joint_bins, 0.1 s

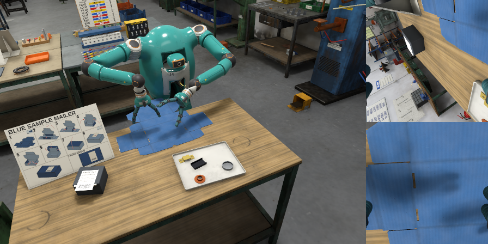R joints 67 80 -62 115 90 -81 -39, 401 -309 923, 1 2 -100, 3 100 2, 126, tips 0 -75 146, 12 74 147, -12 74 147. L joints 78 26 -76 88 43 -17 6, 508 -207 973, 35 -86 -36, 30 47 -83, 126, tips 0 75 145, 12 -74 147, -12 -74 147. Torso joints 485. Base. Camera 1575 -541 1739, -75 29 -59, 41 91 -7

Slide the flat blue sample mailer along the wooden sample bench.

128 128 128 128 128 128 128 255 128 128 128 128 128 128 128 128 128 130 122 130 124 138 106 117 255 128 128 128 128 128 128 128 128 128 128 128 128 128
